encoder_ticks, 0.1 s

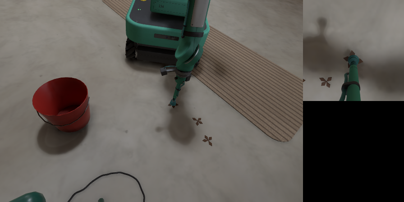R joints -8 51 26 82 -4 21 -120, 597 74 38, 5 1 -100, -85 -53 -5, 0. Torso joints 5. Camera 1112 -60 685, -62 3 -78, -9 99 10
1961,2627,2344,2987,1998,2282,683,0,5

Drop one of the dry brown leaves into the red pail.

2000,2545,2367,3050,2011,2210,706,0,5
